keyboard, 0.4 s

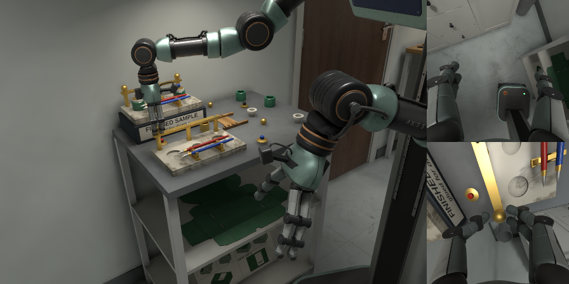R -207 429 946, 0 100 0, 33 0 -94, 29, tips 0 -23 146, 12 22 146, -12 22 146. L 80 392 449, -41 91 -7, -16 0 99, 126, tips 0 75 145, 12 -74 147, -12 -74 147. Base. Camera 534, -3 46 89, 100 6 0

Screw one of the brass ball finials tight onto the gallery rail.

R> a1 s2 q47 x14 thumb 0 7 0 index 0 -7 0 middle 0 -7 0
